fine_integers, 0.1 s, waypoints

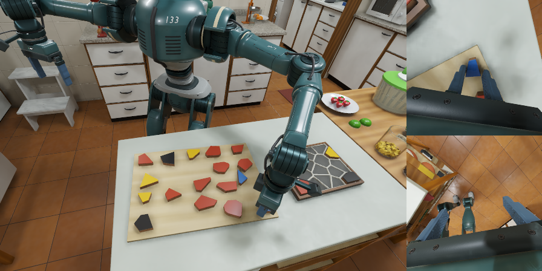R 385 -263 1082, 0 0 -100, 0 -100 0, 110. L 467 512 907, 0 -1 -100, 99 -15 0, 33. Base. Camera 792 432 1441, -68 -24 -69, -37 93 5
38528,-26324,108176,-31416,1,3,11000,46679,51245,90744,23748,20515,-72,3299,0,0,0

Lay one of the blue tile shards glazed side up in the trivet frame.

38527,-26325,108176,-31416,3,3,11000,46693,51270,90778,23741,20502,-41,3299,-16,4,2
